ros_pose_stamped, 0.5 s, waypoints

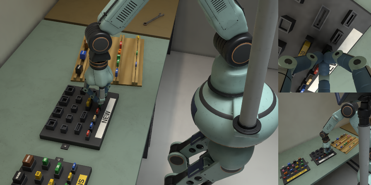R 401 187 65, -1 0 -100, -100 0 1, 0, tips 0 -11 145, 7 2 144, -6 2 144. Base. Camera 150 1034 864, 10 -75 -65, -98 -19 7
pose: {position: {x: 0.4013, y: 0.1867, z: 0.0645}, orientation: {x: 0.709, y: -0.705, z: -0.003, w: 0.000}}
gripper: {position: 0.0001}
thumb: {thumb_x: 0.0000, thumb_y: -0.0109, thumb_z: 0.1452}
index: {index_x: 0.0071, index_y: 0.0020, index_z: 0.1437}
middle: {middle_x: -0.0055, middle_y: 0.0020, middle_z: 0.1436}
base: {forward: 0.0000, left: 0.0000, turn_left: 0.000}

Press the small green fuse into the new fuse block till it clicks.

pose: {position: {x: 0.4012, y: 0.1869, z: 0.0691}, orientation: {x: 0.709, y: -0.705, z: -0.003, w: 0.001}}
gripper: {position: 0.0002}
thumb: {thumb_x: 0.0000, thumb_y: -0.0037, thumb_z: 0.1419}
index: {index_x: 0.0001, index_y: -0.0008, index_z: 0.1394}
middle: {middle_x: 0.0004, middle_y: -0.0007, middle_z: 0.1395}
base: {forward: -0.0001, left: -0.0001, turn_left: 0.000}
